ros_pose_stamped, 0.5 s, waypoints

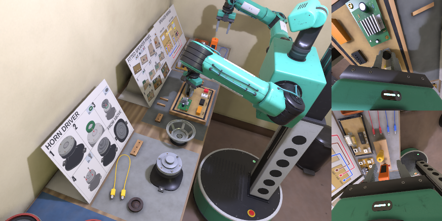R 404 -521 256, -1 0 -100, -100 -2 1, 58. L 479 -53 50, 0 1 -100, 82 -57 0, 23. Base. Camera 371 1124 950, 14 -73 -67, -95 -29 12
right_pose: {position: {x: 0.4036, y: -0.5210, z: 0.2556}, orientation: {x: 0.713, y: -0.701, z: -0.004, w: 0.001}}
right_gripper: {position: 0.0579}
left_pose: {position: {x: 0.4790, y: -0.0534, z: 0.0500}, orientation: {x: -0.886, y: -0.464, z: -0.003, w: 0.002}}
left_gripper: {position: 0.0229}
base: {forward: 0.0000, left: 0.0000, turn_left: 0.000}

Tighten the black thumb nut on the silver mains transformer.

right_pose: {position: {x: 0.4034, y: -0.5210, z: 0.2556}, orientation: {x: 0.713, y: -0.701, z: -0.004, w: 0.001}}
left_pose: {position: {x: 0.4784, y: -0.0531, z: 0.0501}, orientation: {x: -1.000, y: 0.030, z: -0.004, w: 0.000}}
left_gripper: {position: 0.0130}
